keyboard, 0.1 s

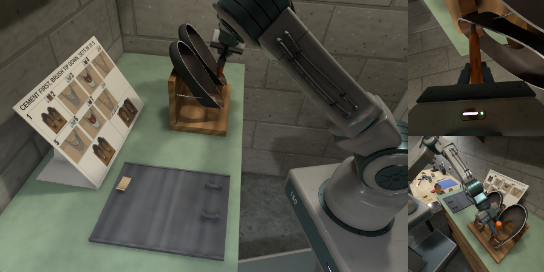R 94 452 970, -1 69 72, -98 -16 13, 25. Camera 665, 3 66 75, 100 -4 0

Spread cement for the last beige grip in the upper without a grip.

> a3 x25
